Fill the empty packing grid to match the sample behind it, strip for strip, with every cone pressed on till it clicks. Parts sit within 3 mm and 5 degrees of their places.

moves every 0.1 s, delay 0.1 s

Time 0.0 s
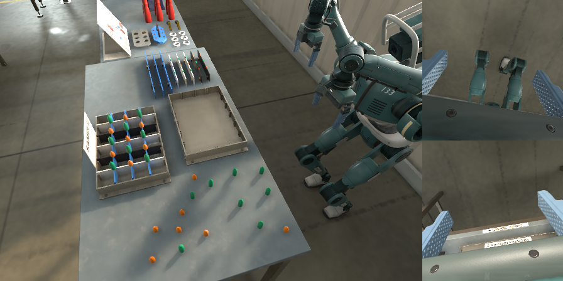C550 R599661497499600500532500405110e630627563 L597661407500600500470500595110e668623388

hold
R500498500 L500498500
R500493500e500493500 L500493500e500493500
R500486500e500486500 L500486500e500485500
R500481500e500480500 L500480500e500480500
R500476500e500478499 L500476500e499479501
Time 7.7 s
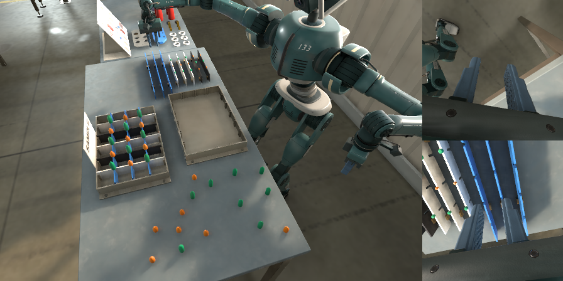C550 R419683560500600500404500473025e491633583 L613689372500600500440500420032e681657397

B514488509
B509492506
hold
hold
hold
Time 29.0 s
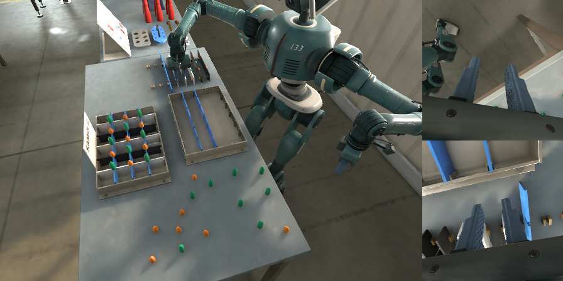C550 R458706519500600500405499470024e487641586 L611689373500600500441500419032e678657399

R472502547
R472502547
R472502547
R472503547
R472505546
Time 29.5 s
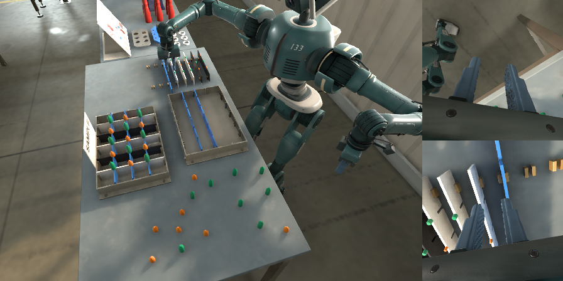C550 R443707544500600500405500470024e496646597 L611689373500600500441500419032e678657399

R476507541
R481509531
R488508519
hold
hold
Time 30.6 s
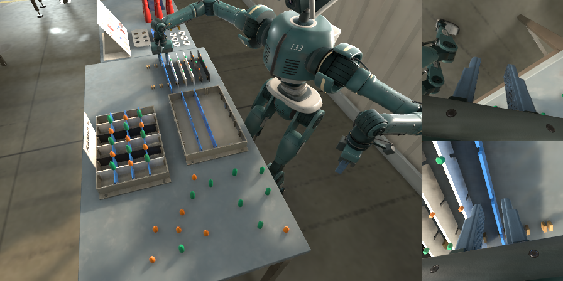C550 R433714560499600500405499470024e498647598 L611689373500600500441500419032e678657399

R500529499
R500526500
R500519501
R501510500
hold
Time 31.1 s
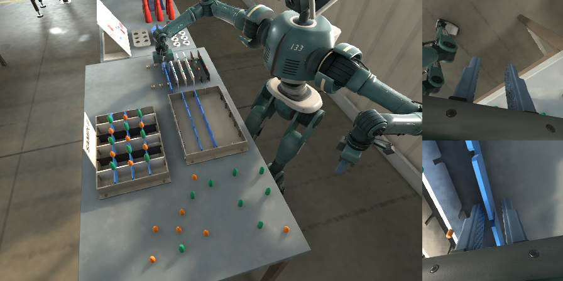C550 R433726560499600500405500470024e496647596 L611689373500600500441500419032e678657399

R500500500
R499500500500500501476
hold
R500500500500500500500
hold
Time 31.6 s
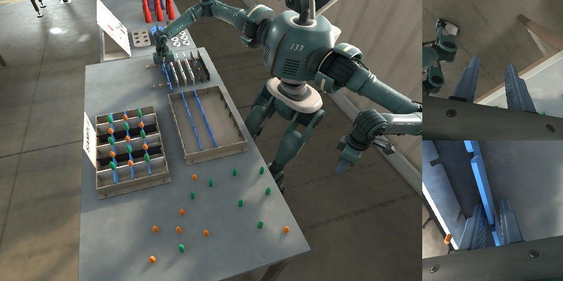C550 R433727560499600500405499470014e496647596 L611689373500600500441500419032e678657399

hold
hold
hold
hold
R500488500
R500474500
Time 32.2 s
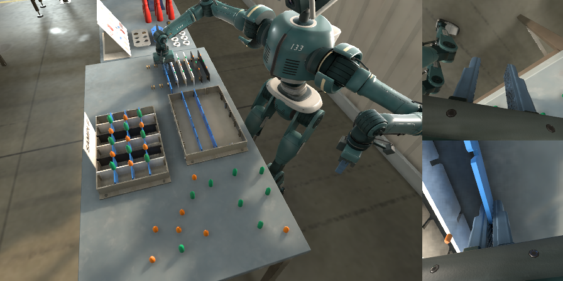C550 R433725560499600500405499470004e496647596 L611689373500600500441500419032e678657399

R501460499
R503453497
R512461484
R523476471
R530489462
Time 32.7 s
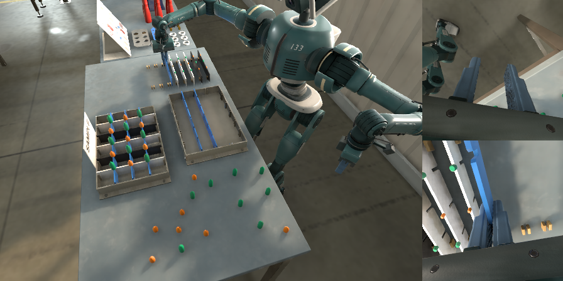C550 R436707556499600500405499470004e499647599 L611689373500600500441500419032e678657399

R533497459
R534501458
R534501458501500499500
R533500458
R533500458
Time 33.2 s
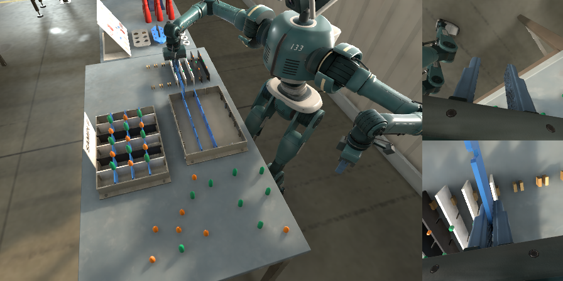C550 R456705532499600502405500470004e496646596 L611689373500600500441500419032e678657399

R533501458e483491483 Le501500500
R534501458e480489478
R533499459e479487474
R534501459e477489468
R533500458500500500500
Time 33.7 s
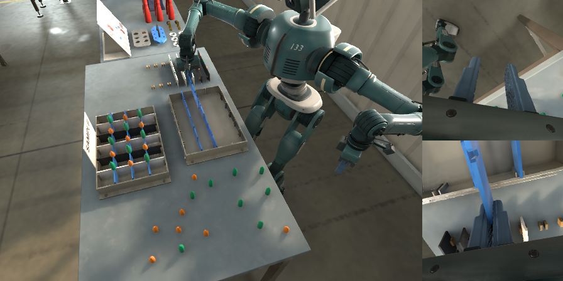C550 R474706510499600502405500470004e485640583 L611689373500600500441500419032e678657399

R533500458
R533500458
R533501459
R533500459500499500500e484490447
R533500459e488490443
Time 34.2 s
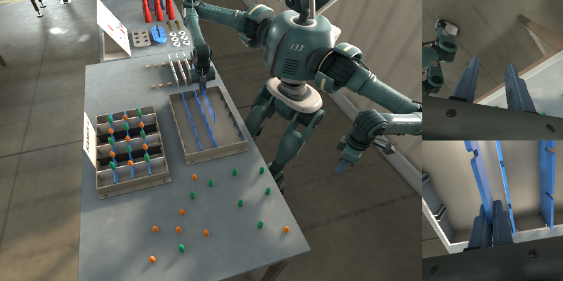C550 R491706490499600502405500470004e475636564 L611689373500600500441500419032e678657399

R533500458500500500500
R531501460
R524506470
R515511482
R506512492
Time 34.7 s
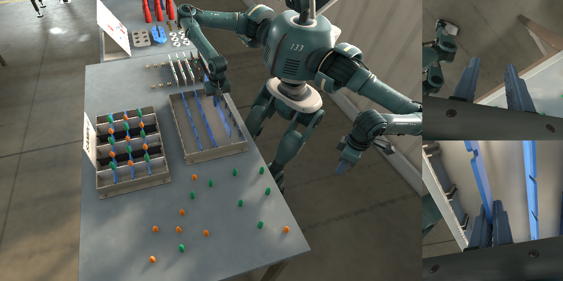C550 R506708471499600503405500470004e472634535 L611689373500600500441500419032e678657399

R501509498
R499505500
hold
hold
hold
R500502500
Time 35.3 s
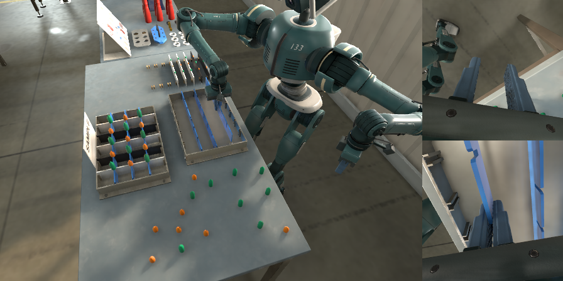C550 R507712469499600503405500470004e472636532 L611689373500600500441500419032e678657399

R501505500
R501508500
R500508500
R500505498
R501503497
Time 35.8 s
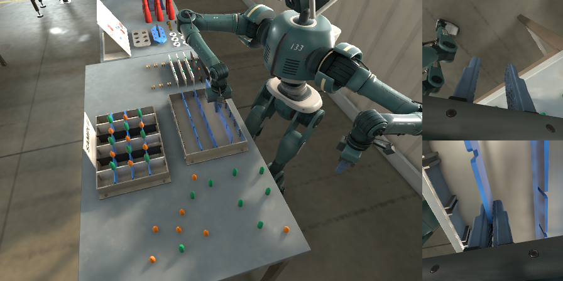C550 R507715469499600503405500470004e471638531 L611689373500600500441500419032e678657399

R501502498
R500503499499500499500
R500504499498500499500
R500505500
R500506500499500500500
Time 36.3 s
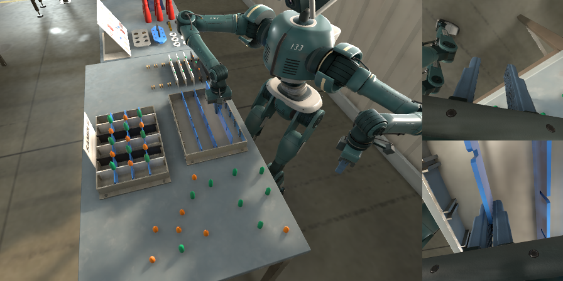C550 R507717469500600501405500470004e471639531 L611689373500600500441500419032e678657399

R499509501
R499512501e500504499
R500515500e500503496
R500514500e500506497
R500512500e500508498
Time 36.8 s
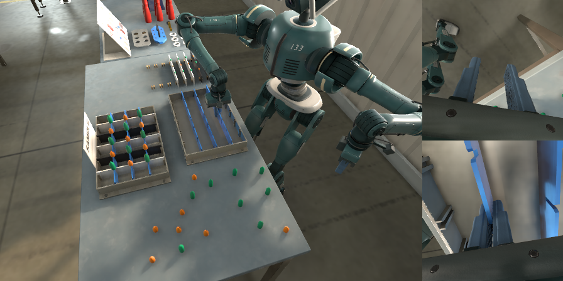C550 R507723469500600500405500470004e471641531 L611689373500600500441500419032e678657399

R500507501e500503499
Re500501500
hold
hold
R500500500
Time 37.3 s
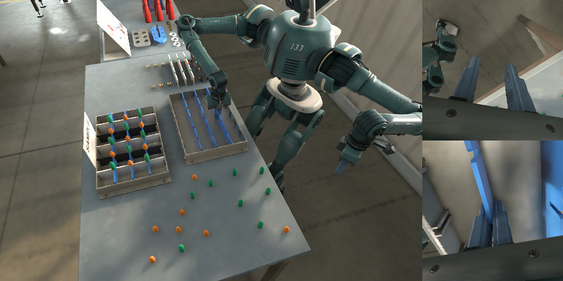C550 R507725469500600500405500470004e471643530 L611689373500600500441500419032e678657399

hold
hold
hold
R500500500500500500511
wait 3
R500499500500500500509
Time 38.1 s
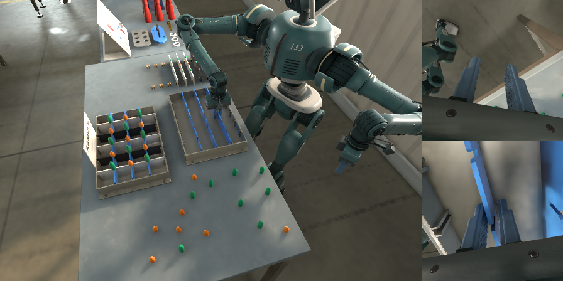C550 R507725469500600500405500470015e471643530 L611689373500600500441500419032e678657399

R500490500
R500476500
R498462503
R495453507
R486463520
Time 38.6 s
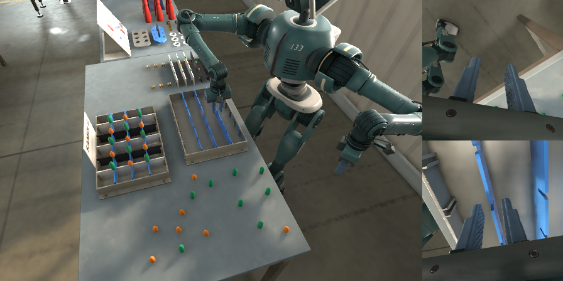C550 R506710470500600500405500470024e471636535 L611689373500600500441500419032e678657399

R476482536e503491551
R469496546
R468500548
R468502547
R468502546
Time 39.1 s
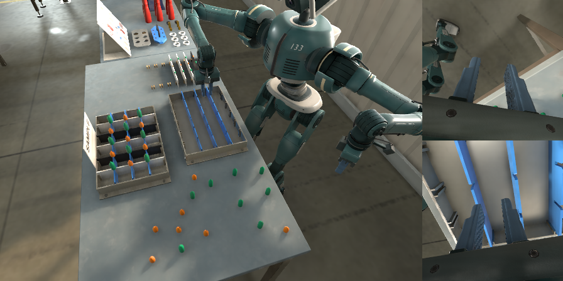C550 R490706493500600500405500470024e476637566 L611689373500600500441500419032e678657399

R468502547
R467502547
R467502547
R467502547
R468502547
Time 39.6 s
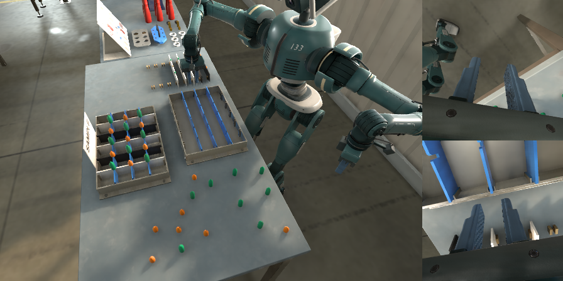C550 R473706518500600500405500470024e491644591 L611689373500600500441500419032e678657399

R468502547
R468502547
R467502547
R467503547e517508512
R468505546e514507509
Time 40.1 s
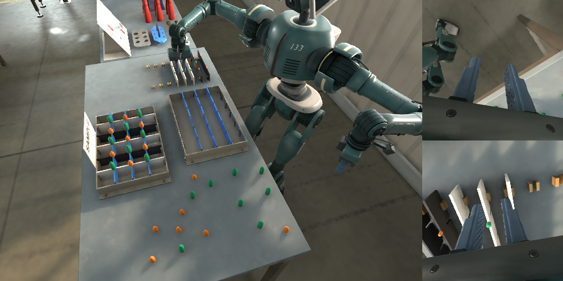C550 R457707541500600500405500470024e501647601 L611689373500600500441500419032e678657399

R473508538e508505505
R480510528
R489508515
hold
R500500500
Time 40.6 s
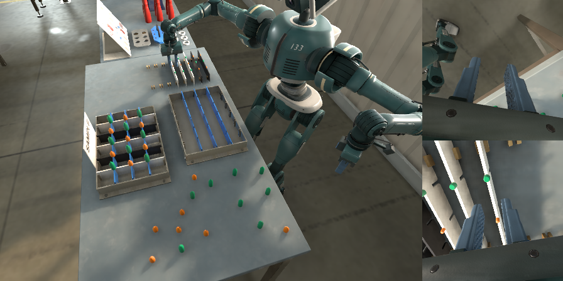C550 R446711556500600500405500470024e505649603 L611689373500600500441500419032e678657399

hold
R500500500500500501500
R500507500
R500516500
R500524500
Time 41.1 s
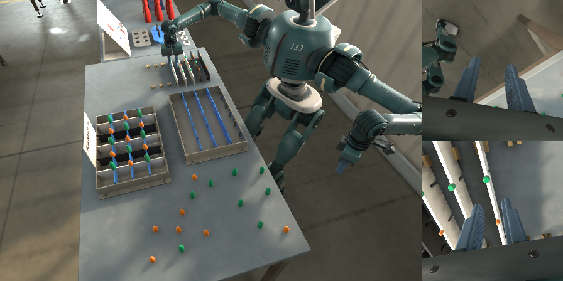C550 R446714556499600501405499470024e505649603 L611689373500600500441500419032e678657399

R500529499
R500527500
R500521500
R500512500
R501505500
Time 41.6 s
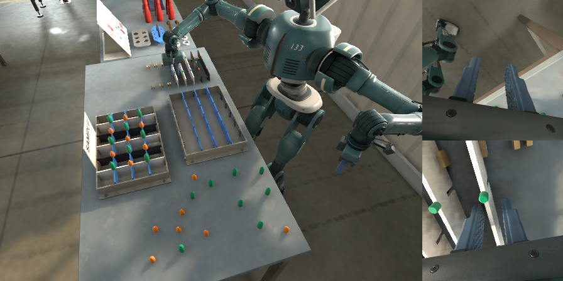C550 R446726556499600501405499469024e503648602 L611689373500600500441500419032e678657399

hold
R500500500500500500476
hold
hold
hold
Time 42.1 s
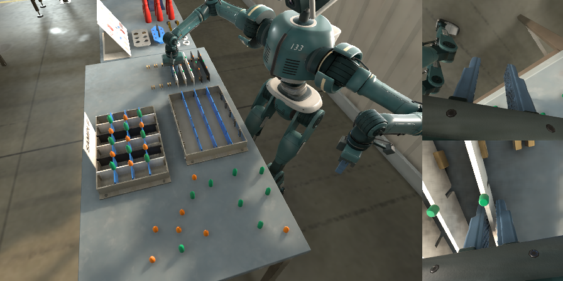C550 R446727556499600501405499470004e502648601 L611689373500600500441500419032e678657399

hold
hold
R500487500
R500473500
R501459499500502500500
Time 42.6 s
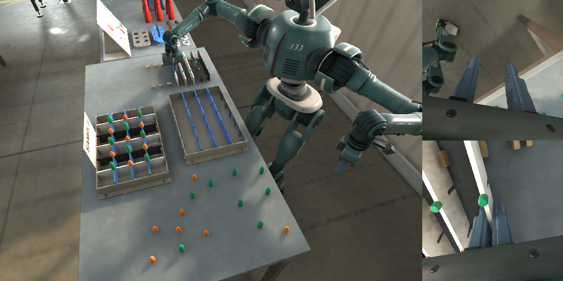C550 R446721556499600500405499470004e504648602 L611689373500600500441500419032e678657399

R502453495500506500500
R507462480500512500500
R513477463501517499500
R517490452501519499500
R519498449500518499500
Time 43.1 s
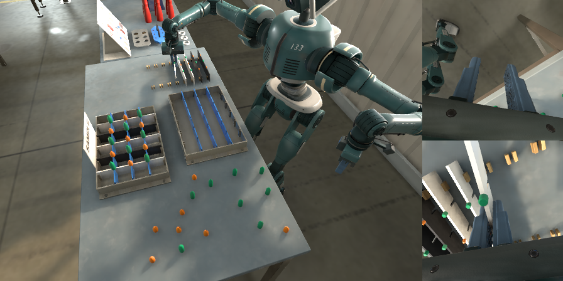C550 R451705542499600501400499493004e500647600 L611689373500600500441500419032e678657399

R519501449500518500500
R519501449500518500500
R519500448500518500500e472487470 Le500501500
R519500448500517499500e472483465
R518499449500518500500e473485461
